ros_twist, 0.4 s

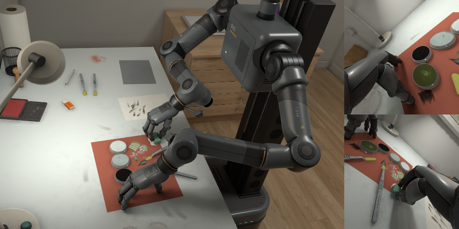R 460 162 21, 10 1 -99, 99 8 10, 15, tips 17 32 124, 25 63 125, 6 62 125, -13 40 65. L 564 404 14, 3 1 -100, -100 -7 -3, 96, tips 17 13 121, 29 -106 123, 6 -107 124, -18 -107 121. Camera 743 1030 854, -28 -73 -62, -96 26 12

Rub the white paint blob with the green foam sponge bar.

right_twist: {linear: {x: 0.006, y: 0.022, z: 0.000}, angular: {x: 0.00, y: 0.00, z: 0.00}}
right_gripper: {position: 0.000}
right_thumb: {thumb_x: 0.000, thumb_y: 0.000, thumb_z: 0.000}
right_index: {index_x: 0.000, index_y: 0.000, index_z: 0.000}
right_middle: {middle_x: 0.000, middle_y: 0.000, middle_z: 0.000}
right_ring: {ring_x: 0.000, ring_y: 0.000, ring_z: 0.000}
left_twist: {linear: {x: 0.000, y: 0.000, z: 0.000}, angular: {x: 0.00, y: 0.00, z: 0.00}}
left_gripper: {position: 0.096}
left_thumb: {thumb_x: -0.002, thumb_y: -0.002, thumb_z: 0.002}
left_index: {index_x: 0.000, index_y: 0.000, index_z: 0.000}
left_middle: {middle_x: 0.000, middle_y: 0.000, middle_z: 0.000}
left_ring: {ring_x: 0.000, ring_y: 0.000, ring_z: 0.000}
